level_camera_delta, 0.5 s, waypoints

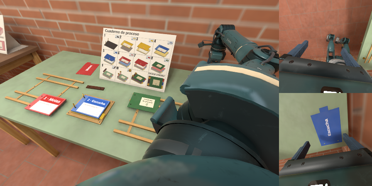R 405 385 612, 1 100 -1, 35 1 94, 110. L -390 145 -149, 0 100 0, 59 0 81, 110. Base. Head -54 43. Camera 466, 0 68 73, 100 0 0

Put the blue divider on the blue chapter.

R499550522487498487500 L500500500 B500500500
